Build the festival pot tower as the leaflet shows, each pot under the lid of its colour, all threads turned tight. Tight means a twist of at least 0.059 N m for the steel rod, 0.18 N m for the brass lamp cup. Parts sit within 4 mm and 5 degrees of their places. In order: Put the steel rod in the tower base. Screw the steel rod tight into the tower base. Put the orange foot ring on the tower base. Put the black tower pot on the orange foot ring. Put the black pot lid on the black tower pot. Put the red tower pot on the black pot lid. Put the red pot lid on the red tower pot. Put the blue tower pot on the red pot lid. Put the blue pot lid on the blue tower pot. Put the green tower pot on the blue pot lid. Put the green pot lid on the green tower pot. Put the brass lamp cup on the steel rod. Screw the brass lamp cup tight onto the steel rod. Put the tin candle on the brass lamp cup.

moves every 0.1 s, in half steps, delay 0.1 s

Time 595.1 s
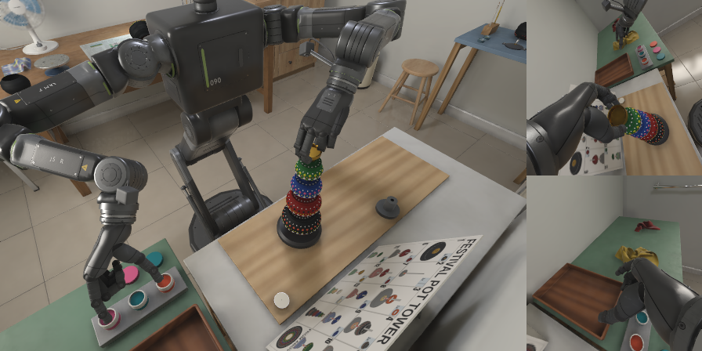C546 R441628296546578456429502429058t515497624i515597625m506544574r490541566l479539559e364584362 L528599365500600501564499577039t517481624i524427625m506428625r490457556l478458551e581561450

L499496504499534499500
L500496503500532500500e490506485
L500496503500532500500
L500496503500546500500
L500498503500570500500
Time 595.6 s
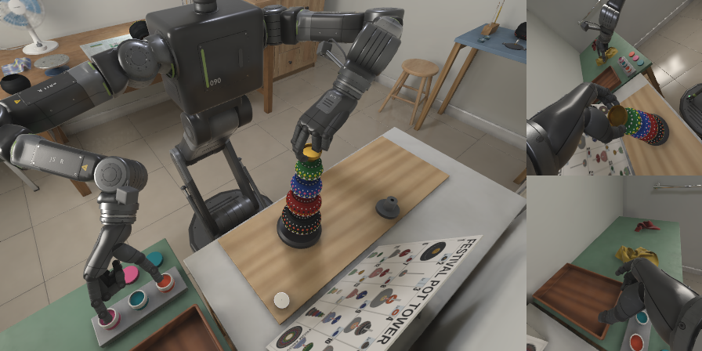C546 R441628296546577456429502429058t515497624i515597625m506544574r490541566l479539559e364584362 L528599365501600501585499552039t516481624i524427625m506428626r490457556l478458551e579565445

L500498503500574500500
L500496503500558500500
L500496503500540500500
L500496503500532500500t500476494
L500496503500532500500e477494472
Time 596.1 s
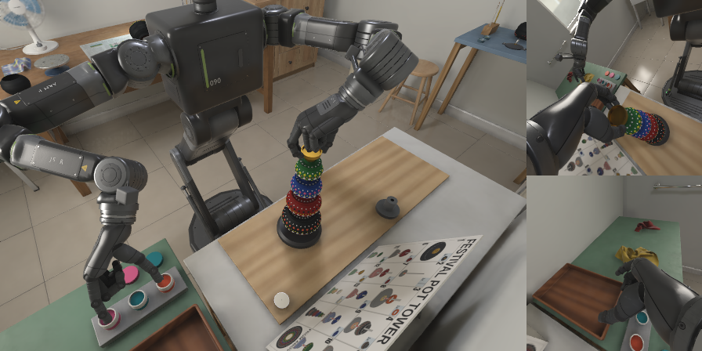C546 R441628296546577456429502429058t515497624i515597625m506544574r490541566l479539559e364584362 L528599365500600500600500509039t516481624i524427626m506428626r490457556l478458551e572569435

L500496503500532500500
L500498503500546497500
L500498503500568497500
L500496503501566499500
L500496503500540500500
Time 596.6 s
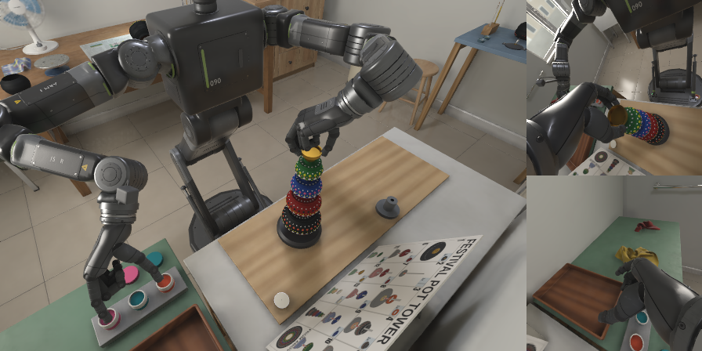C546 R441628296546577456429502429058t515497624i515597625m506544574r490541566l479539559e364584362 L528599365501600500596499472039t516481624i524427626m506428626r490457556l478458551e566568428

hold
hold
hold
hold
Lt499476494
hold
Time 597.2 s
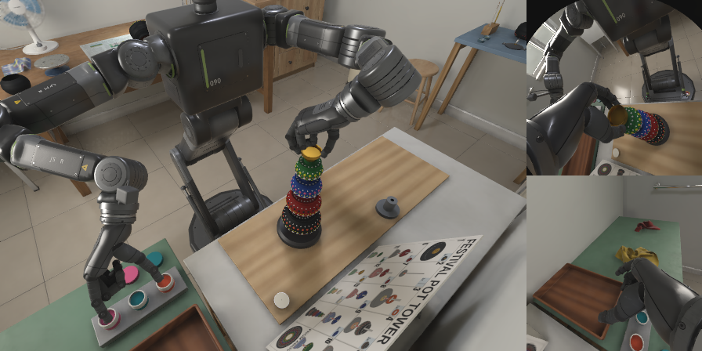C546 R441628296546577456429502429058t515497624i515597625m506544574r490541566l479539559e364584362 L528599365500600500592500462039t516481624i524427626m506428626r490457556l478458551e562568425

L502494504
hold
hold
Lt499477494i498511497
L500496503500496500500t499489498i499505499m500505498
L500496503500492500500t501500500i501500500m500500501
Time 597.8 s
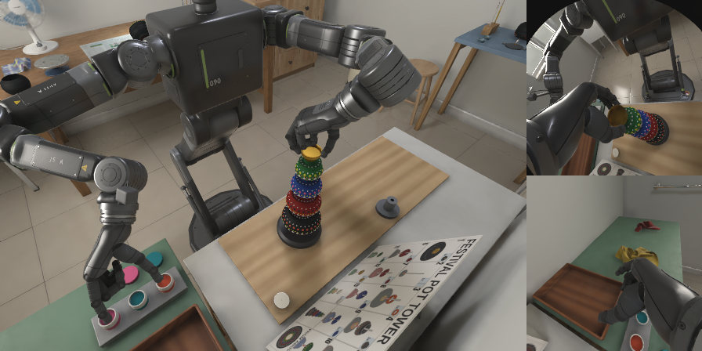C546 R441628296546577456429502429058t515497624i515597625m506544574r490541566l479539559e364584362 L528599365501600500593500462039t515481624i524427625m506427626r490457556l478458551e562568425

L500496503500488500500t500501500i500499500m500499500e507492507
L500496503500480500500t500502500i500499500m500499500
L502496504500446500500t500502500i499498500m500498499
L503498503499410499500t500502500i500497500m500497500
L503498506499386499500t500506500i500493500m500493500r500500503l500500502e576498586
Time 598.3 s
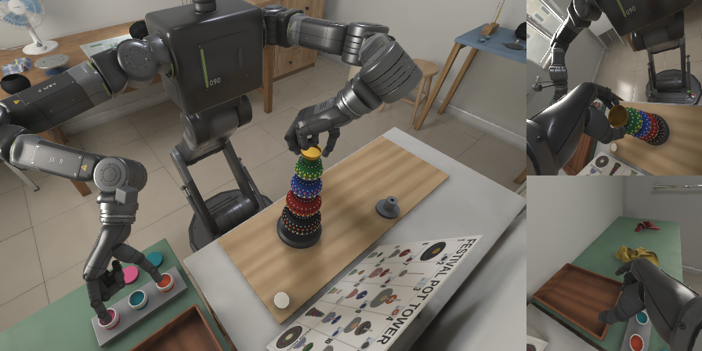C546 R441628296546577456429502429058t515497624i515597625m506544574r490541566l479539559e364584362 L528599365501600500598499479044t515484624i524425626m506425626r490457556l478458551e566567429

L500498506499380501500t500504500m500494500r500500504l501502505
L500498506499382501500t500502500i500497500r500501503l501503505e553466586
L497496503499386501500r500502506l501502505e533440573
L499498501499390501500r500501504l500500503
L499500501499396501500l500500503
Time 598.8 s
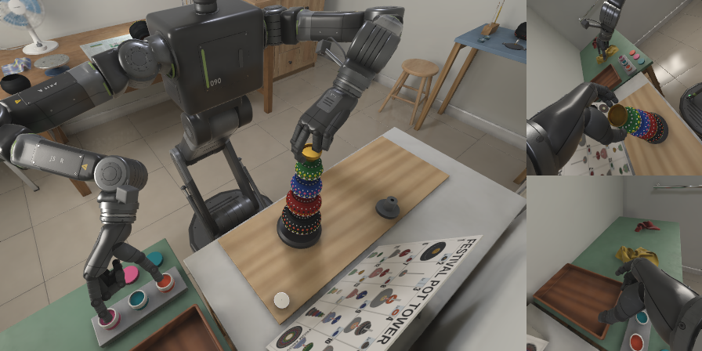C546 R441628296546577456429502429058t515497624i515597625m506544574r490541566l479539559e364584362 L528599365501600501568498574055t515488625i524419626m506418626r490459562l479461557e581558450

L500498503497400500500r500500502e486424520
L500496503497400500500
L500498503497396500500
L500498503500392500500r500501501
L501498501500384500500e432438446
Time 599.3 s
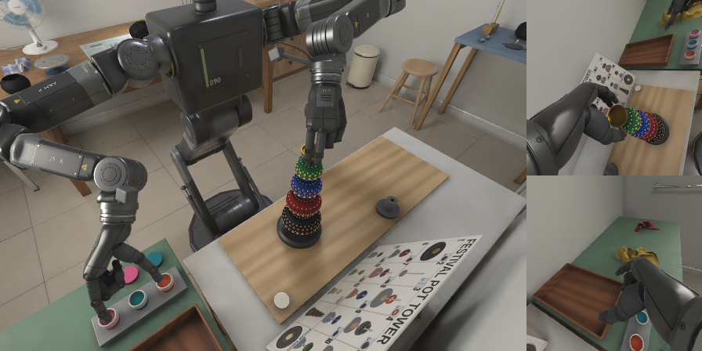C546 R441628296546577456429502429058t515497624i515597625m506544574r490541566l479539559e364584362 L528599365500600501499499600055t515488625i524419626m506418626r490459565l479461559e577545452

L501498501500380500500r500501501l500500501
L501498501500378500500
L500498503500378500500e409472424
L500498503501378499500
L500498503501378499500
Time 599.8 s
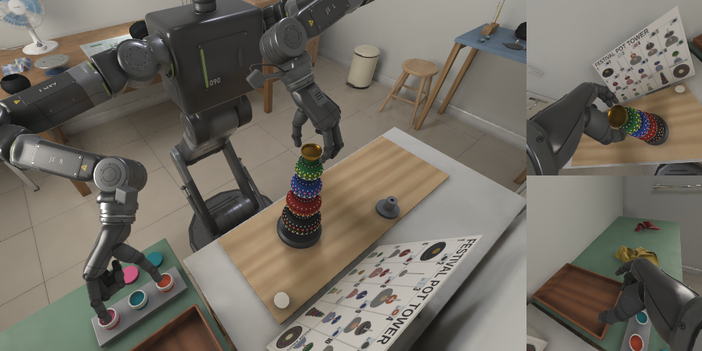C546 R441628296546577456429502429058t515497624i515597625m506544574r490541566l479539559e364584362 L528599365499600499412499547055t515488625i524419626m506418626r490460566l478461560e555533434

L500500503501390499500e438532432
L499500504503428500500
L500500506501470501500
hold
hold
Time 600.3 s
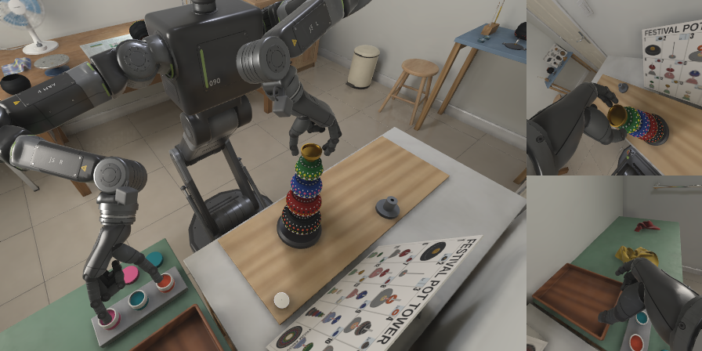C546 R441628296546578456429502429058t515497624i515597625m506544574r490541566l479539559e364584362 L528599365500600500401500487055t515488625i524419626m506418626r490460566l478461560e547537426

hold
hold
hold
L500500500
hold
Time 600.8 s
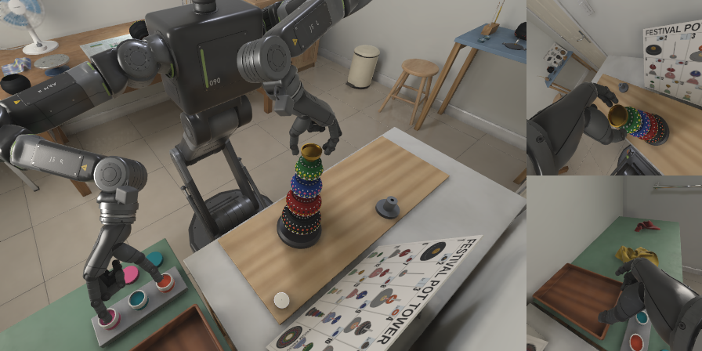C546 R441628296546577456429502429058t515497624i515597625m506544574r490541566l479539559e364584362 L528599365500600500401500487055t515488625i524419626m506418626r490460566l478461560e547537426

hold
hold
Lt500497500i500503500m500504500
Lt500495500i500505500m500506500
hold
Lt500495500i500506500m500506500
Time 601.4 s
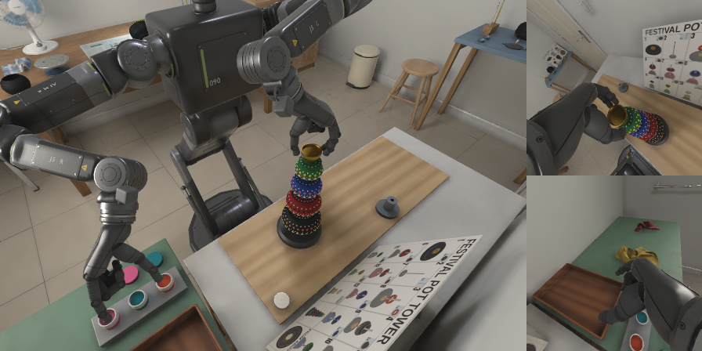C546 R441628296546577456429502429058t515497624i515597625m506544574r490541566l479539559e364584362 L528599365500600500401500487048t515485625i524422626m506422626r490460566l478461560e547538426

Lt500496500i500506500m500506500
Lt500496500i500506500m500503500
Lt500495499i499503499m500503498l501500499
Lt501486497i499506498m500507497r500500498l501500498
Lt502478495i498510497m499511496r500500497l501500497
L500498503t502477495i499512498m499512497
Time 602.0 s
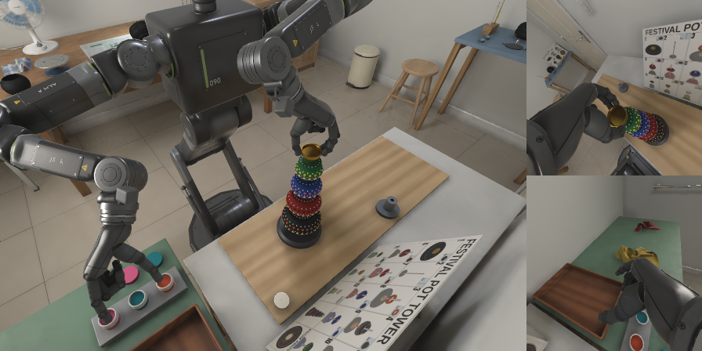C546 R441628296546577456429502429058t515497624i515597625m506544574r490541566l479539559e364584362 L528599365500600500401500487040t515481624i524426625m506426625r490460564l479461558e547538426

Li499513498m500513497r500500497l500500497
Lr500500497
Ll500500498
Lt501477494r500500497l501499498
hold
Lm499512496r500499497l500499498
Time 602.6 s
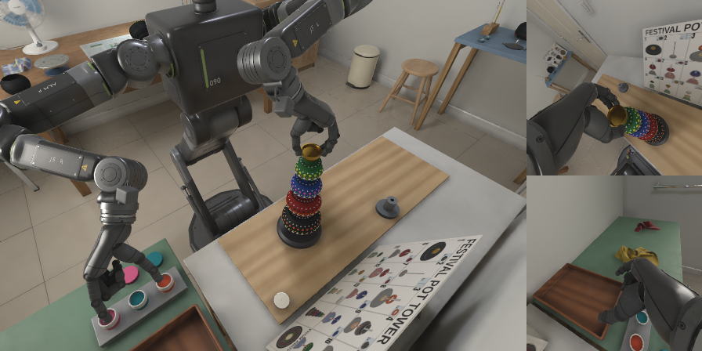C546 R441628296546577456429502429058t515497624i515597625m506544574r490541566l479539559e364584362 L528599365500600500401500487039t516481624i525427626m507426626r491460559l479460554e547538426

hold
Ll500500498
Lr499499498l500499498
hold
hold
Lr500498499
hold
hold
L500496506
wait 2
L500498503500502500500e503508497
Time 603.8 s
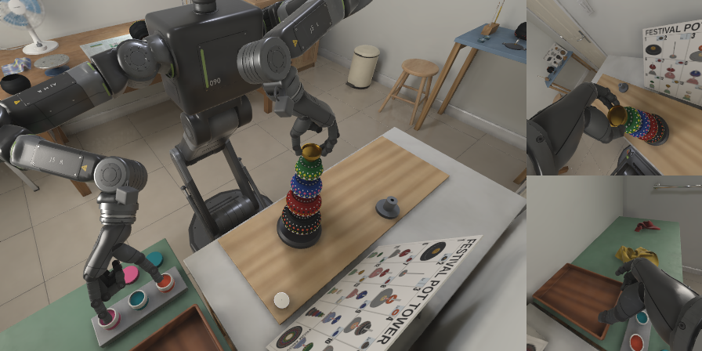C546 R441628296546577456429502429058t515497624i515597625m506544574r490541566l479539559e364584362 L528599365500600500401500487039t516481624i525427626m506427626r490457556l478458551e547537426

L500496503500516500500
L500496503500536500500
L502498504500562500500e533486532
L500498506500582500500
L500498506500594500500
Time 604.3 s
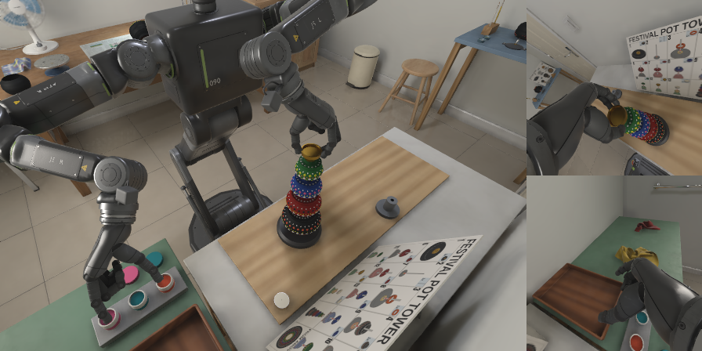C546 R441628296546577456429502429058t515497624i515597625m506544574r490541566l479539559e364584362 L528599365500600500401500515039t515481624i524427626m506427625r490457556l478458551e551537428

L500498503501596501500
L500498503501596501500t500477494i498512497e566512558
L502498504499596501500
L500496506499598501500
L502498504499596501500e561538555
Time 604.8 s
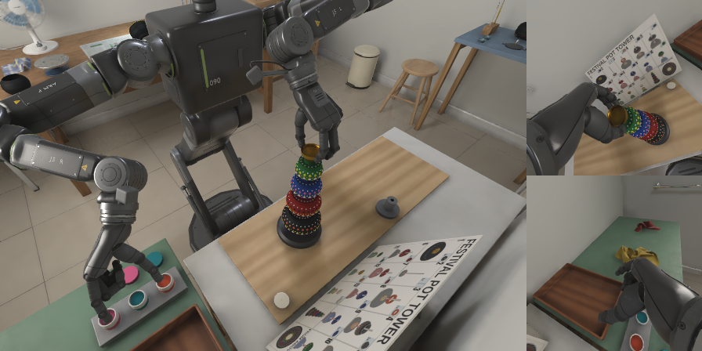C546 R441628296546577456429502429058t515497624i515597625m506544574r490541566l479539559e364584362 L528599365500600501442500581039t516481624i524427625m506427625r490457556l478458551e567539441

L500498503500596500500
L500496503501596501500t499478495
L500498503501596501500
L503496503500594503500
L503496503499572501500
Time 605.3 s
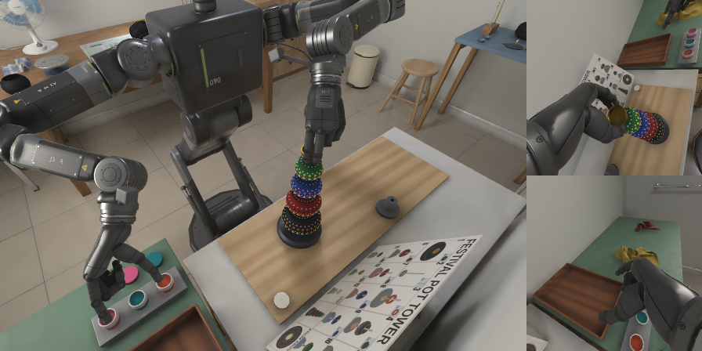C546 R441628296546577456429502429058t515497624i515597625m506544574r490541566l479539559e364584362 L528599365501600501517499599039t515481624i524427625m506427625r490457556l478458551e579549452

L502496504499552501500e508530500
L500496503500536503500
L500498503500534503500
L500496503501532501500
L502496504500532500500
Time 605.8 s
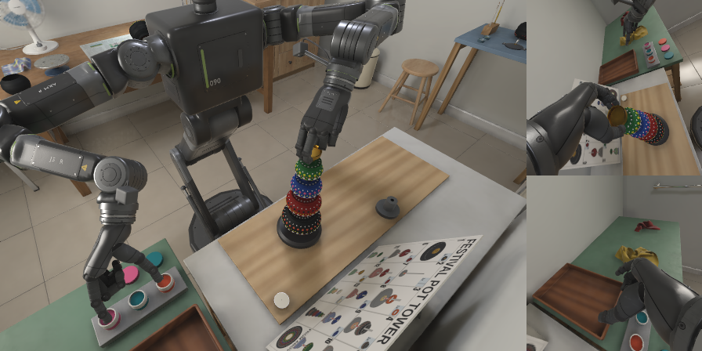C546 R441628296546577456429502429058t515497624i515597625m506544574r490541566l479539559e364584362 L528599365500600500556499583039t516481624i524427625m506427625r490457556l478458551e581559451

L500496503500532500500
L500498503500534500500
L500498503500490500500t498477495m501511497
hold
hold
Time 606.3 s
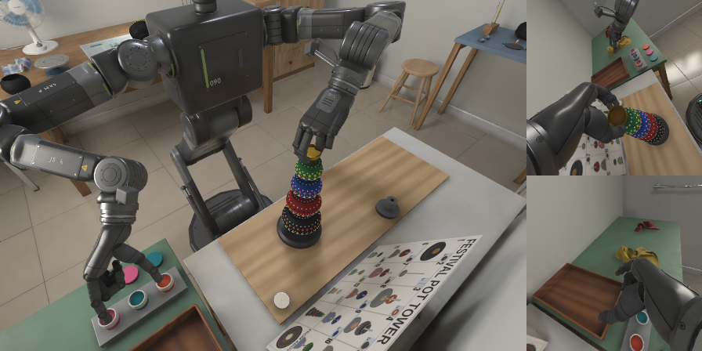C546 R441628296546577456429502429058t515497624i515597625m506544574r490541566l479539559e364584362 L528599365501600501563499577039t514481624i524428625m507427625r490457556l478458551e581562449

hold
hold
L503498503500496500500t501487498i499506499m499507498
L502498504500492500500t500499500i500501500m500501500
L502498504500488500500t500501500i500499500m500499500
L503498503500482500500t500501500i500498500m500499500
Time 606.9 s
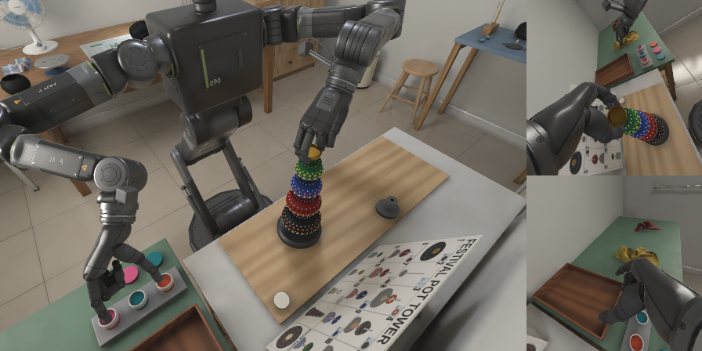C546 R441628296546577456429502429058t515497624i515597625m506544574r490541566l479539559e364584362 L528599365500600500559499581040t512482624i524427625m507426626r490457556l478458551e582560451

L503498503500454500500t501502500i500498500m500498500e495464509
L501498501499424499500t500503500i500497500m500498500
L499498504499404499500t501506500i499493500m500494500r500501502l500501501
L497496503499400499500t502504500i499493500r500502506l501502505
L497496503499398501500i499496500m499497499r500501505l500501504e455436469
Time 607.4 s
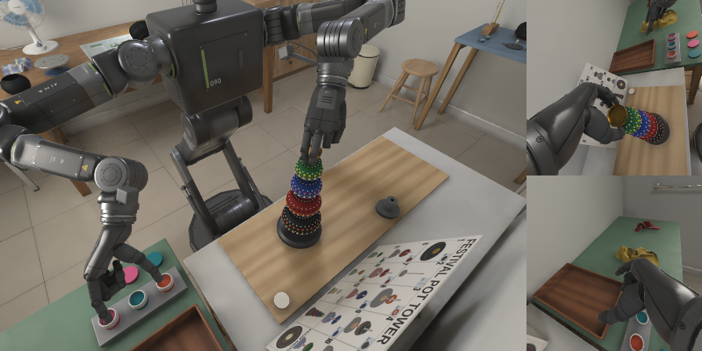C546 R441628296546577456429502429058t515497624i515597625m506544574r490541566l479539559e364584362 L529599365501600501518499598049t512486624i524423625m507422626r490457556l478458551e580551453

L499498501497396500500i500499500r500501503l500501503
L501498501499394499500t501500500r500502503l500500502
L501498501499396499500r500502504
L501498501500424500500l500500502e444472452
Ll500500502
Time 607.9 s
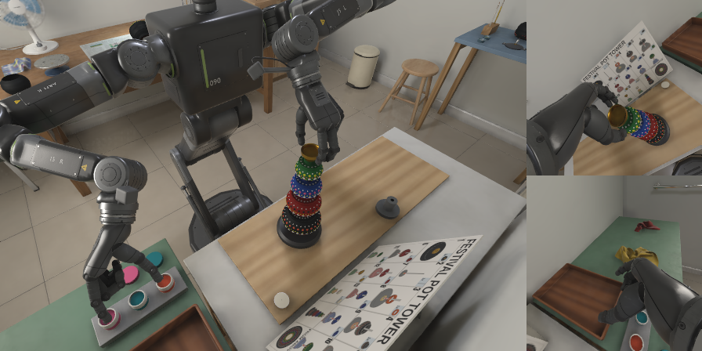C546 R441628296546577456429502429058t515497624i515597625m506544574r490541566l479539559e364584362 L528599365501600500439501579055t515488624i524418625m506419625r490461563l478460556e567539442

Lr500499501
Lr500499501l501500502
L502498504500500500500r500499501
hold
Ll500501501
